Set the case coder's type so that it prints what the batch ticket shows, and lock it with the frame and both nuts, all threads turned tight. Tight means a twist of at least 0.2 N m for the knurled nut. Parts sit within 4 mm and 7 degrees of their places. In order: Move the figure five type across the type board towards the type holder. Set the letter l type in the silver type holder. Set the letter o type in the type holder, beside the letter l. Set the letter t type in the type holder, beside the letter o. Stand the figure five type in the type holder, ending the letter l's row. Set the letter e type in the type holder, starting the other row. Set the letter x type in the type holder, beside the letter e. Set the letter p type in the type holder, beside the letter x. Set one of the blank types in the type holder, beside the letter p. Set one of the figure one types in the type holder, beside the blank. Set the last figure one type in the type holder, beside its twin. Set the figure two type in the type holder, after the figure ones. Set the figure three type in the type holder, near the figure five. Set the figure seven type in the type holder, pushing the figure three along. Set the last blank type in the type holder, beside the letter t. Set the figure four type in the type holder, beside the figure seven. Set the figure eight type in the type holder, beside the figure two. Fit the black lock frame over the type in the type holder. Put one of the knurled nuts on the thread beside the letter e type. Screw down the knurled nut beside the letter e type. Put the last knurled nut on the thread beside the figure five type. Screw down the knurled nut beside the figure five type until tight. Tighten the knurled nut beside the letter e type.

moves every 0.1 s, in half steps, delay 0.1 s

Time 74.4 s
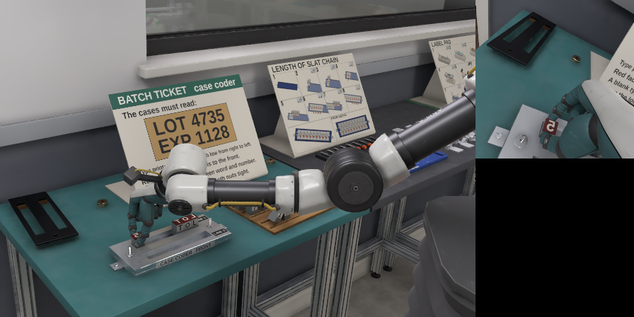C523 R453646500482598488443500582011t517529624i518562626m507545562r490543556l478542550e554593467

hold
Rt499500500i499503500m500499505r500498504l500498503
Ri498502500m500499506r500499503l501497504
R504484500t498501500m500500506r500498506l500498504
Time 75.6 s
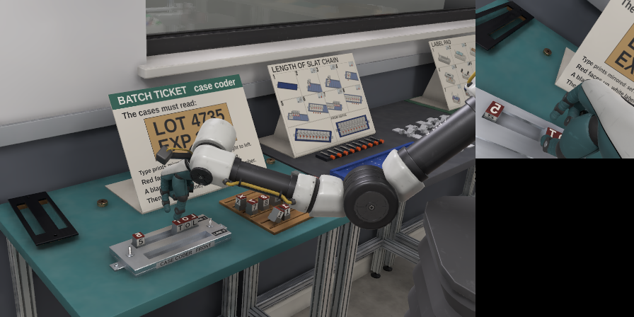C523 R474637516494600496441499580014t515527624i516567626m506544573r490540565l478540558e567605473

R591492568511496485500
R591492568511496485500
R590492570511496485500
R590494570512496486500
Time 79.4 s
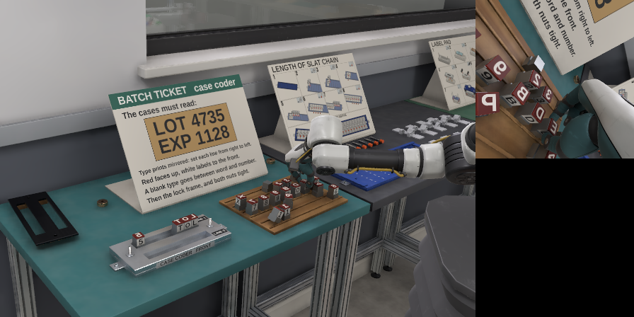C523 R550646578531590529433499574008t515530625i516562626m506543574r490540566l479540559e629602523

Rt501515495i502487495m500500497r500500497l500500498
R499494497t502521493i503483493
R499474497m500500497r500500497l501500497
R498450495i503483494m500500497r500500497l501501498
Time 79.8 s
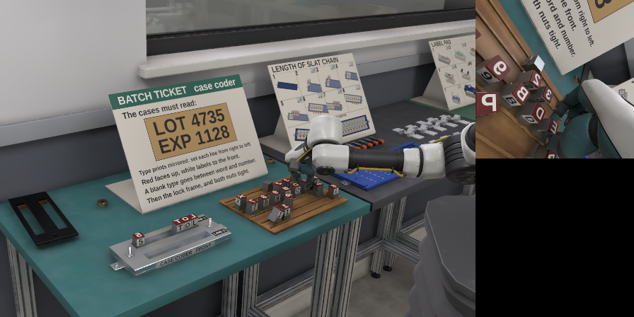C523 R550644578531590529433499574005t515532624i516560625m506543571r490540563l479540557e629601523

R485430483498500499500m500500497l501501498
R469426465m500500497r500500497l500500498
R445442445496502498500
R428466424497502497500t502518494i502482493m500500497r500501497l500500498
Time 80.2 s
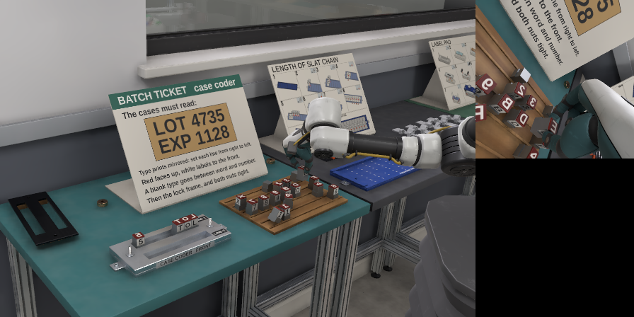C523 R545632572531591528433500574005t515533624i517561625m506544567r490540560l479540554e623602524

R415486413495502496500
R414494410496500494500m500500497r500501498l500501498
R415496413
R417496413497500497500
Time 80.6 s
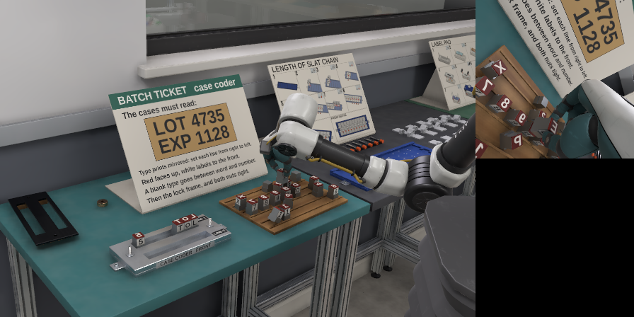C523 R528631555534591525433504575005t515532624i516561625m507544564r490541557l478541552e599613502

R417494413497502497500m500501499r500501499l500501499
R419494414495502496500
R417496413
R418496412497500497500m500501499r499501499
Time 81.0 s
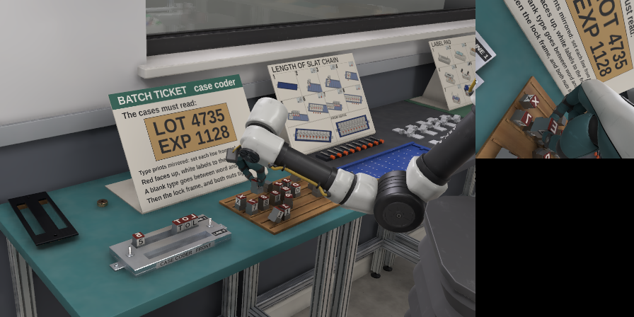C523 R512630539537590522434508575006t515532624i516561625m507545563r490542556l478542551e580612485

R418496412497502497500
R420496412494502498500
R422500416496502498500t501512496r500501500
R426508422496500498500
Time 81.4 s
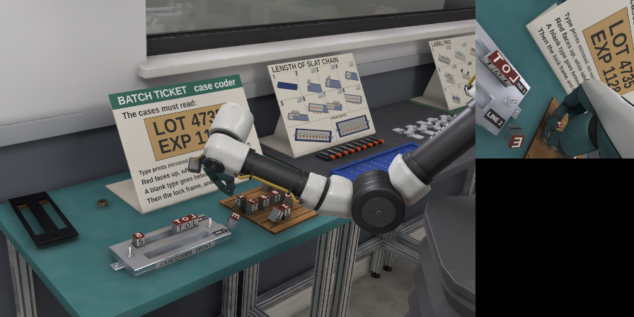C523 R496630522539590519436512576000t516541622i517551622m507545562r490543556l478542551e566604472

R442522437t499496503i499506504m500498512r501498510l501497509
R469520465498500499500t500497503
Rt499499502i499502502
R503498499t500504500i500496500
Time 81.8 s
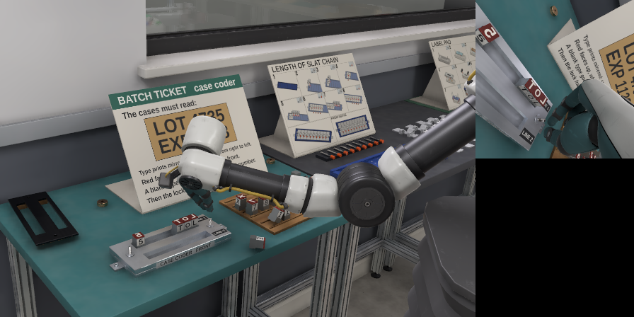C523 R488634514540590518436513575000t515539624i516557626m507543574r491540565l479539560e560599467

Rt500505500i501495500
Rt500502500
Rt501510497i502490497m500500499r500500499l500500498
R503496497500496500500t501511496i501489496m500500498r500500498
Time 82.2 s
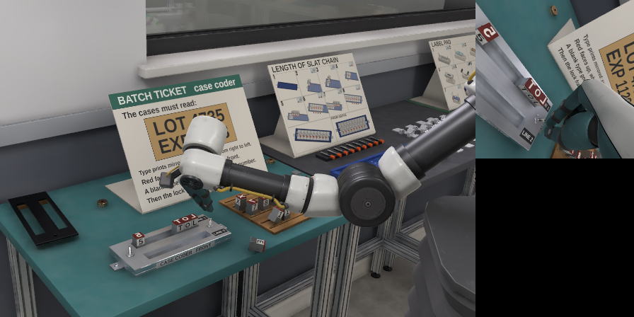C523 R488634514540590518436513575000t515542625i517553626m507543574r491541566l479539560e561600467

R507496499501486498500t501502498i500498498r500500499
R514498502501474498500t501489500i499511500m500500501r500500501l500500501
R521498507501462498500t500482500i498517500
R527500509500454496500i499516500
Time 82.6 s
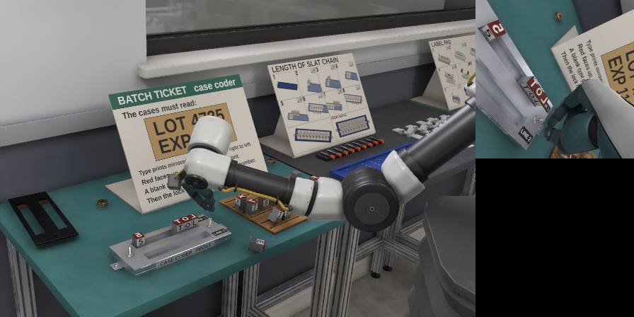C523 R490634515538589524425514565005t515533624i516561625m507543574r491540565l478539559e565604467

R527500509500448496500t499490500
R529500508502446496500t500496500i500503500
R529500508503444497500
R529498508503444497500
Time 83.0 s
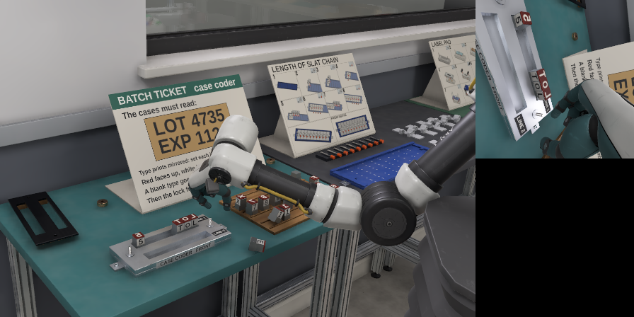C523 R495635517529588537407516534019t515524624i515570625m507543574r491541566l478539559e575611469

R528498505504444500500
R527500503507446503500
R530500502511444505500
R528500501512444507500
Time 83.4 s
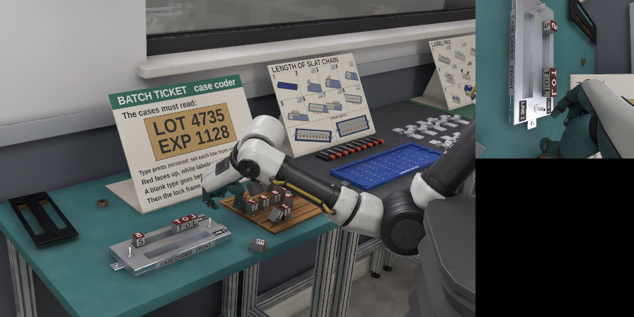C523 R500635519512586549401514499019t515523624i515570625m507543574r491541566l478539559e586617472

R528500501511446509500
R529502499512448514500
R529502497512446514500
R528502494513446516500
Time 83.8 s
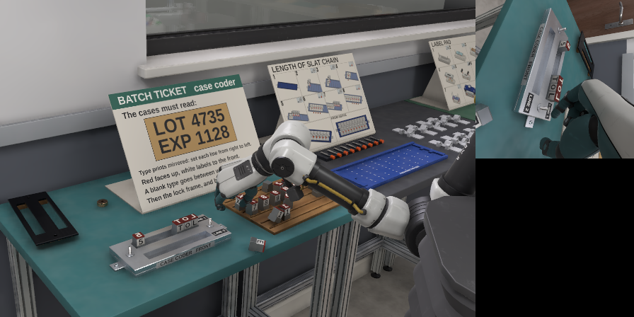C523 R504636520486582556407508464019t515523624i515570625m507543574r491541566l478539559e601621479

R526502494515448517500
R525504491514450519500
R526502489513450521500
R528502486514450523500
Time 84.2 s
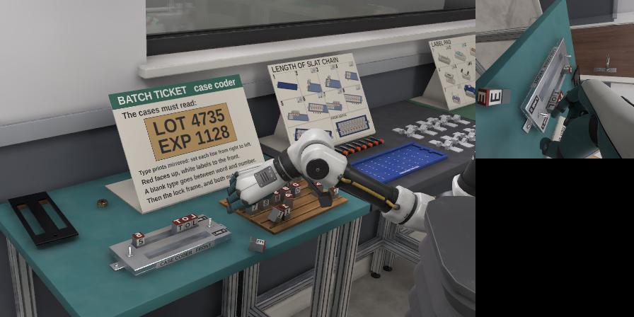C523 R508636518457573554424503435019t515523624i515570625m507543574r491541566l478539559e618621490

R528504484513452525500
R528506484513452525500
R529506482513452527500
R529506482513454527500
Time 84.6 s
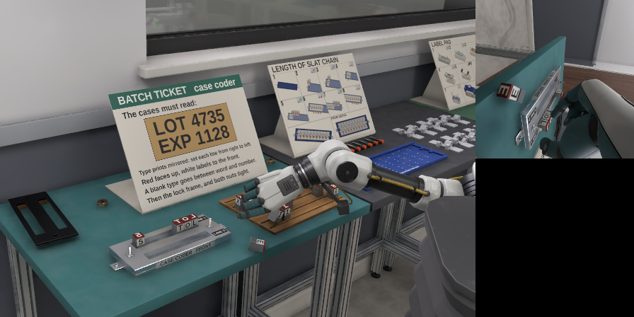C523 R512637515430558541449500414019t515523624i515570625m507543574r491541566l478539559e635614504

R530506480511458526500
R528506479510460524500
R526506480508466523500
R522508483507470520500
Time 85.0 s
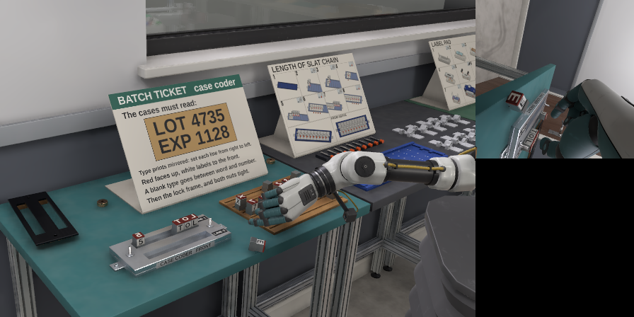C523 R518638510413542524474499404019t515523624i515570625m507543574r491541566l478539559e643602518

R519508486504476517500
R514512486503478514500
R512516488504480512500
hold
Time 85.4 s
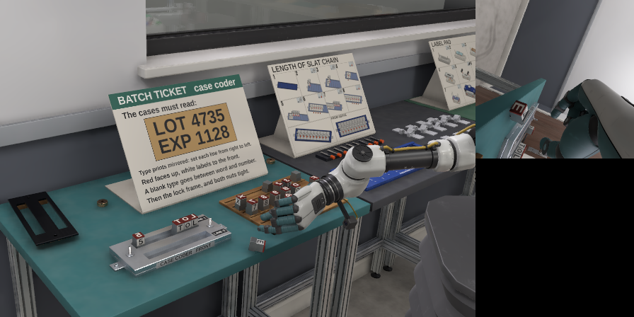C523 R521640507406532511488500401019t515523624i515570625m507543574r491541566l478539559e643594526

R500502494500494504500
hold
hold
hold
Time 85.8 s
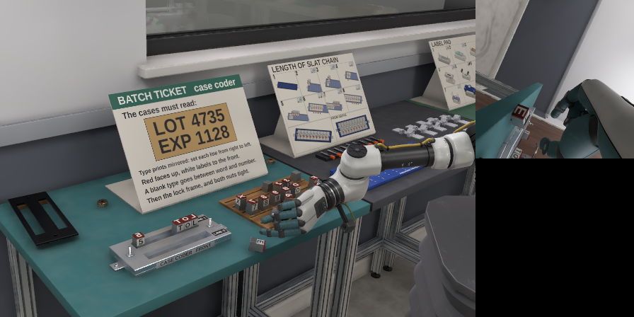C523 R522641507405530509491500400019t515523624i515570625m507543574r491541566l478539559e643594527

R497500497
R497506497
R495510496
R495510496
R495508496
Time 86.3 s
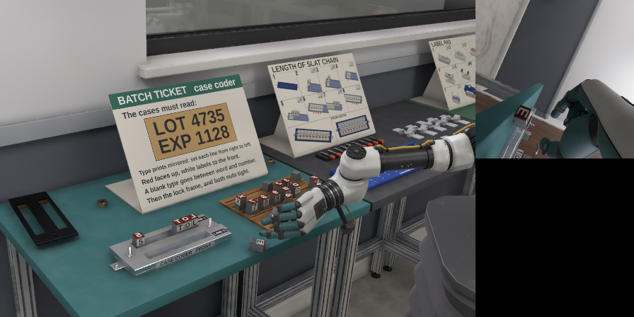C523 R521642507405530509491500400019t515523624i515570625m507543574r491541566l478539559e642596525

R497510497
R497510497
R497510497
R497510497
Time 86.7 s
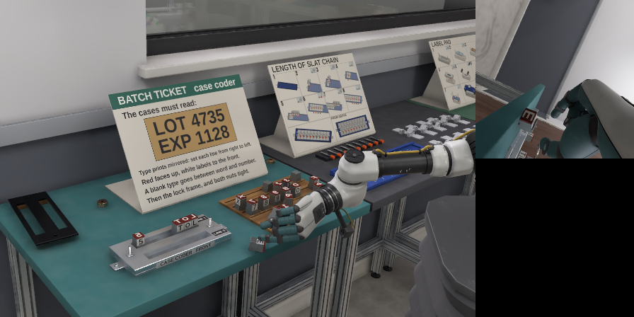C523 R521644507405530509491500400019t515523624i515570625m507543574r491541566l478539559e642598523

R499512497
R499512497
R498510499
R498510499
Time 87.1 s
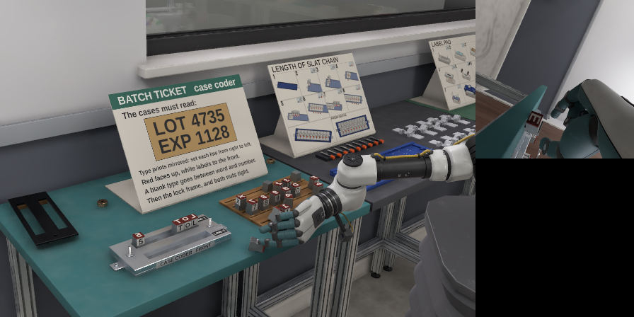C523 R521647507405530509491500400019t515523624i515570625m507543574r491541566l478539559e641600521

R499510497
R499510497
R499510497
R498510499
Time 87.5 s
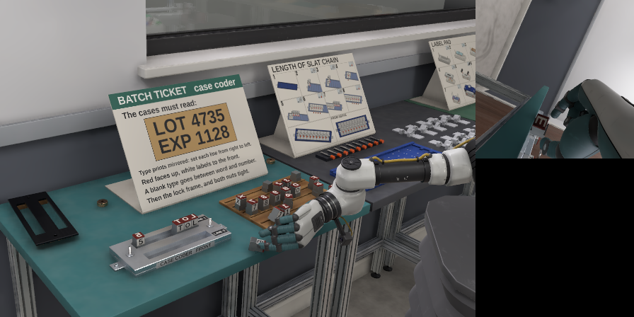C523 R521650507405530509491500400019t515523624i515570625m507543574r491541566l478539559e641602519

R499510497
R499508497
R499508497
hold
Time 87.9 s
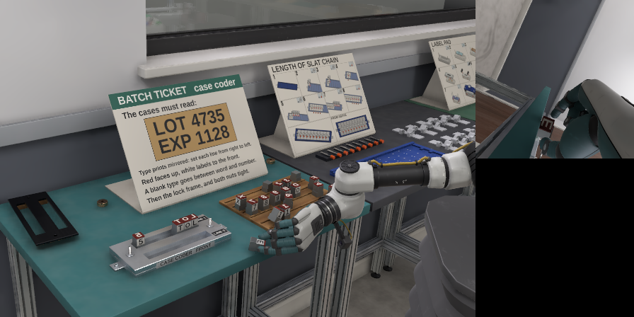C523 R521652507405530509491500400019t515523624i515570625m507543574r491541566l478539559e640603518

R499502497
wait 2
R498498499
hold
Rt500503500i500498500
Rt500506500i500495500
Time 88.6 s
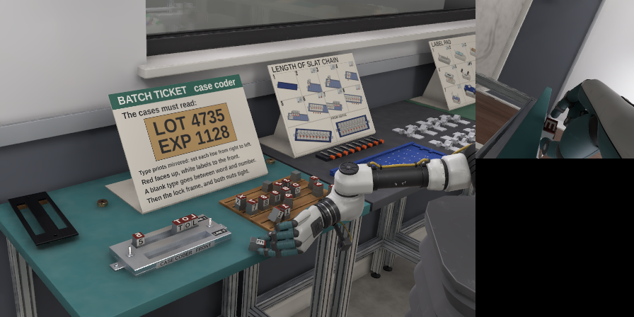C523 R521653507405530509491500400019t515523624i515570625m507543574r491541566l478539559e640603518

hold
Rt500504500i500495500
Rt500504500i500495500
Ri500495500
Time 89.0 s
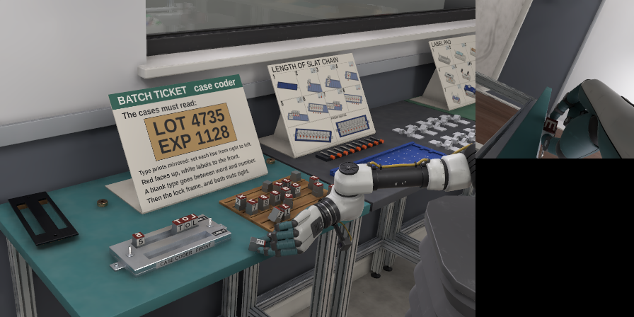C523 R521653507405530509491500400010t515529624i515565626m507543574r491541566l478539559e640603518

Rt500504500i500494500
Rt501504499i501494498
Rt501512496i502487495m500500497r499500498l501500498
Rt502520493i503482492r500500497
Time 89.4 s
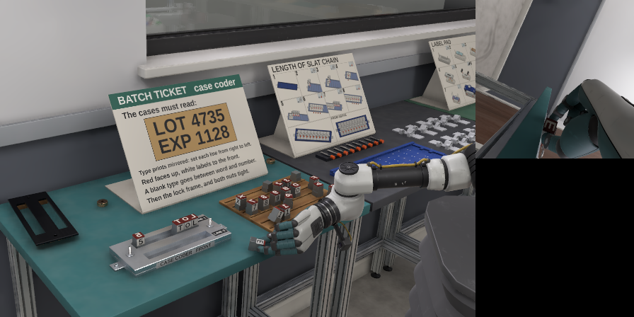C523 R521653507405530509491500400007t515530624i516561625m507543574r490541565l479539559e640603518

Rt502520493m500500497r500500497l501501497
R499476497t502520493i503482493m500500497r500500497
R499446497m500500497r500500497l501500498
R484418506500500496500m500500497r500500497l500500498
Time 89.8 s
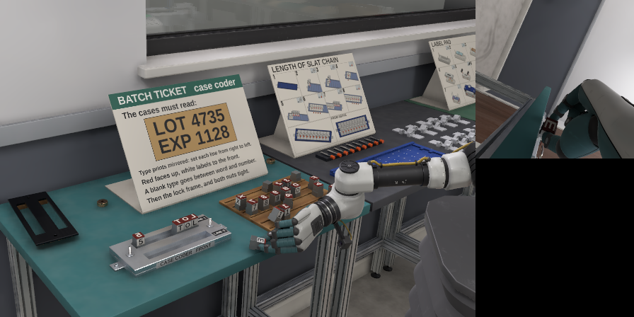C523 R521649507405530509491500400006t515532624i516561625m507544569r490540561l479540556e641601521

R464408520498502488500m500500497r500500497l500500498
R432422539498504480500
R405448556497506471500m500500497r500501497l500501498
R391468565496514464500
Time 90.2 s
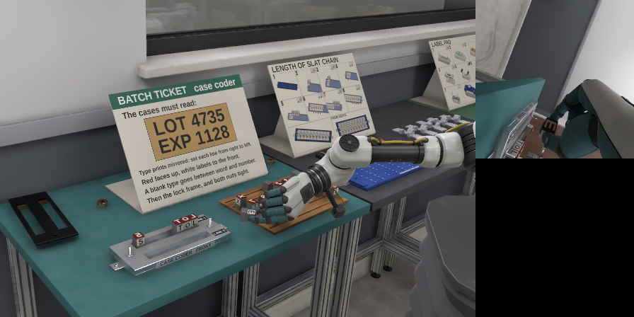C523 R510635514410542510489500401006t515532624i516561625m507544566r490541558l479540553e633598526

R391474565494524458500m500500497l500501498
R409478551493536460500m500501498r499501499
R436482534491548464500
R459488520489558469500
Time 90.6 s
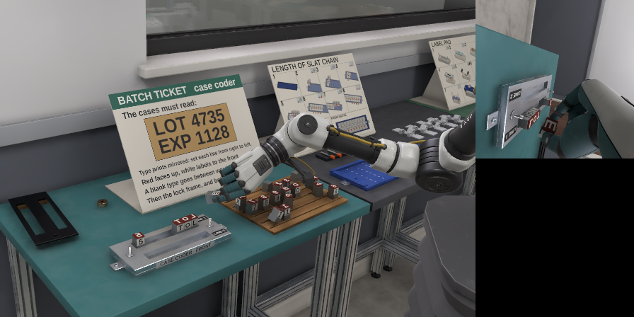C523 R492632526427564524469500405006t515532624i516561625m507545563r490542557l478541552e609607516

R474488511487562473500r500501499l500501499
R483492504488562478500
R488492502486562481500
R492496499485562485500
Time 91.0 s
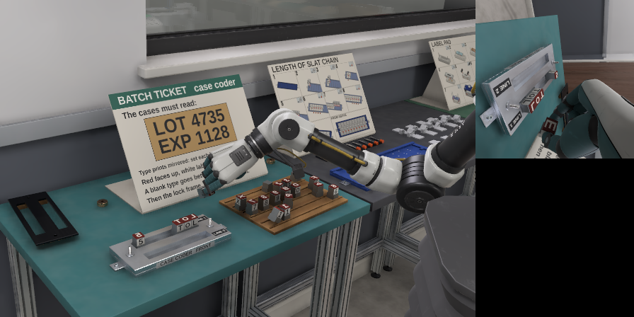C523 R489631528453577542433500425006t515532624i516561625m507545563r490543556l478542551e598612504

R494496498484564487500
R500496496483564489500
R502496494482564490500
R505498493482564492500
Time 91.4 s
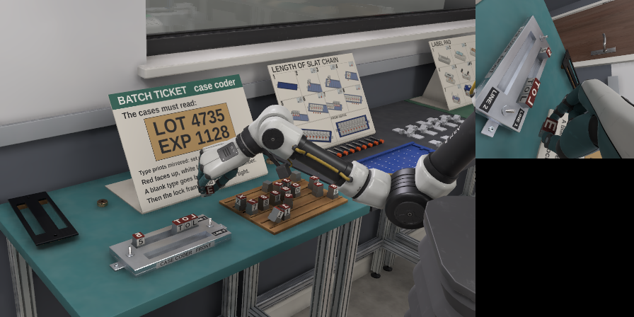C523 R489631529479586547409499459006t515532624i516561625m507545563r490543556l478542551e590614492

R505498493483564495500
R507498494482562497500
R509498495483562499500
R510498496483562499500
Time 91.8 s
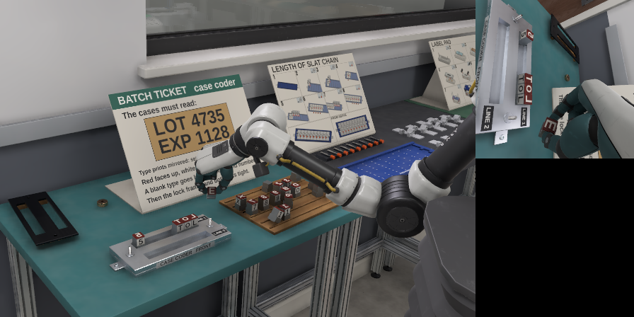C523 R491631528500592540400499501006t515532624i516561625m507545563r490543556l478542551e584614484

R511498494482564501500
R509496493483562504500
R509498493484564506500
R509496495485564509500
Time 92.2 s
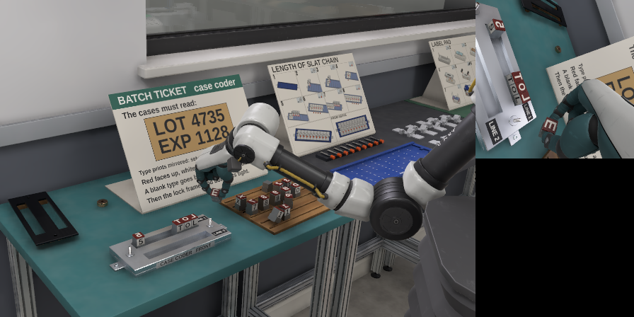C523 R493631527512596526409500542006t515532624i516561625m507545563r490543556l478542551e579612479

R509498493485564511500
R509498493486562512500
R509496493486562512500
R508498490488562514500
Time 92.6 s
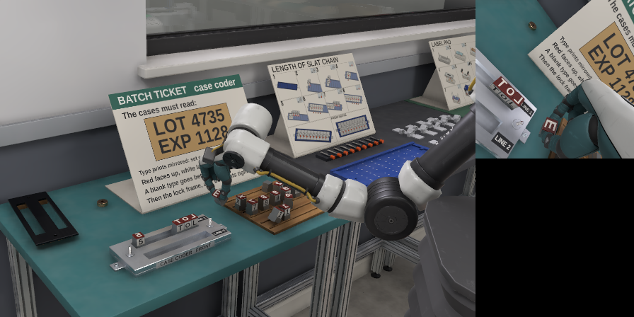C523 R495632526512599511435500576006t515532624i516561625m507545563r490543556l478542551e576611477

R508498490489564515500
R506500490493564517500
R505498489493564517500
R504500484495562517500
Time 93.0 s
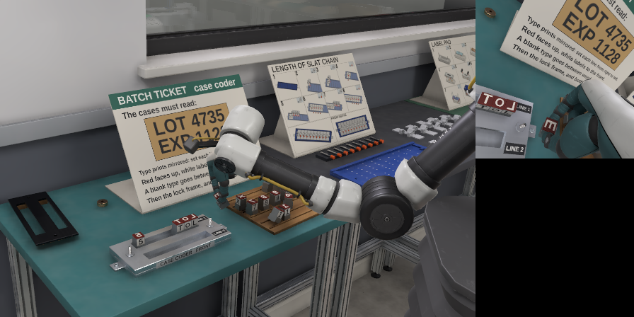C523 R495632524503600501473500596006t515532624i516561625m507545563r490543556l478542551e572609474

R502498484497562518500
R499500482500562520500
R494500478501562518500
R490502476503562519500
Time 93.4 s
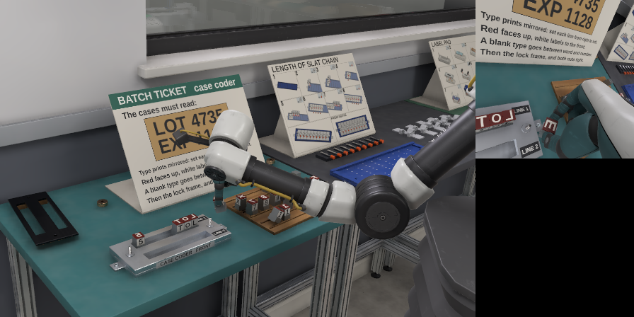C523 R494633520491600501515500599006t515532624i516561625m507545563r490543556l478542551e569607470

R486502472505562519500
R484504472508562518500
R481504468508562516500
R482504471509558515500
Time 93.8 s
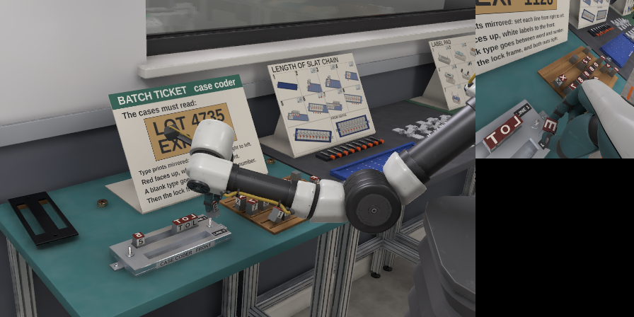C523 R491634516482598512553500585006t515532624i516561625m507545563r490543556l478542551e562601466

R481506473510554513500
R487516479509540510500
R494534489504522506500
R500538494501508503500
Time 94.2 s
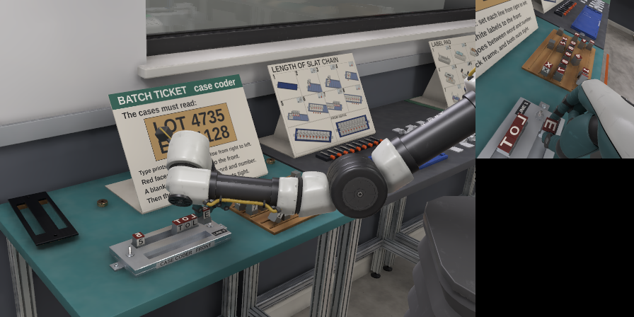C523 R488638512480595523575500566006t515532624i516561625m507545563r490543556l478542551e555594465

hold
hold
R502496496
hold
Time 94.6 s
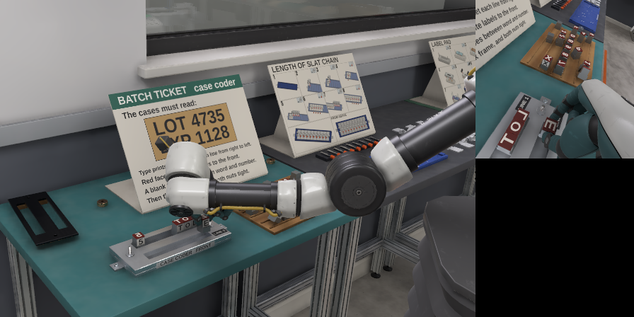C523 R488641512480595523575500566006t515532624i516561625m507545563r490543556l478542551e555594465

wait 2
R503500499
R503504499500502500500
R503508499
R501506498502502501500
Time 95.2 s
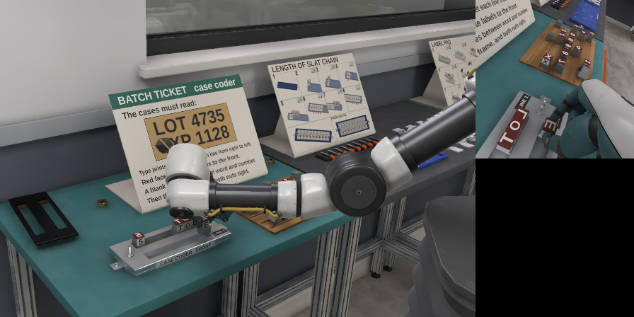C523 R488642512480595523576500565006t515532624i516561625m507545563r490543556l478542551e555593465

R501504498504502502500
R501502498505502504500
R504502495511500509500
R509506493514500512500
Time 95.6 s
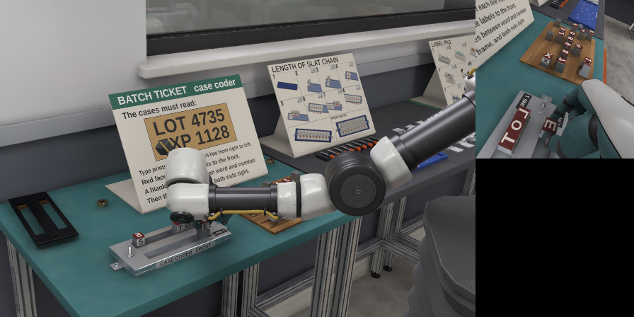C523 R488644512478594527576500564006t515532624i516561625m507545563r490543556l478542551e556594465

R509508493514500512500
R508510497510500508500
R506506500
R506502500
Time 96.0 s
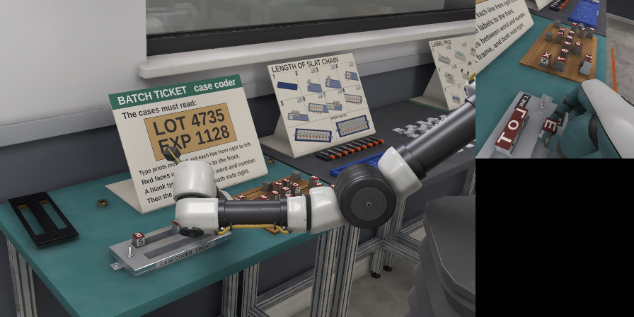C523 R489646512472590533576500565006t515532624i516561625m507545563r490543556l478542551e560598463

R506498500
hold
hold
hold
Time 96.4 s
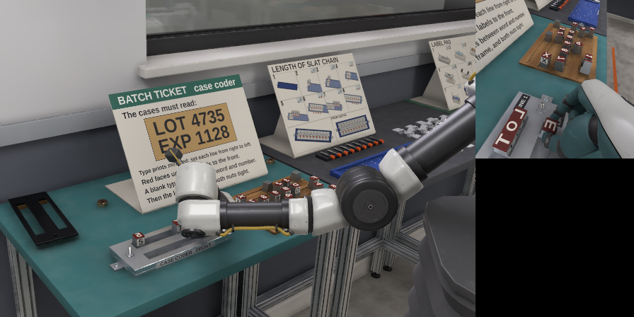C523 R489646512472590533576500565006t515532624i516561625m507545563r490543556l478542551e560599463

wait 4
Rt500510497i501491497
Rt500501500i500499500
Rt500498500i500502500
R503498499t500497500i500503500
hold
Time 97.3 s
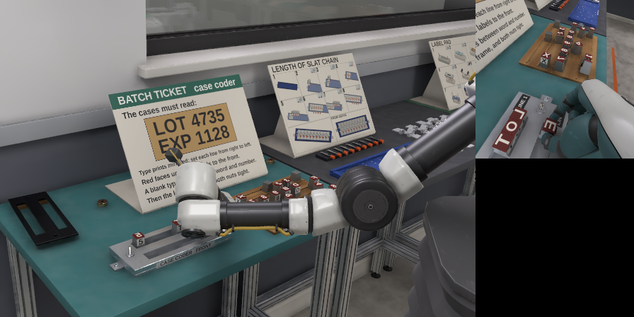C523 R489646513472590533576500565011t515529624i515563625m507545563r490543556l478542551e560599463

hold
Ri500501500
hold
R503484499
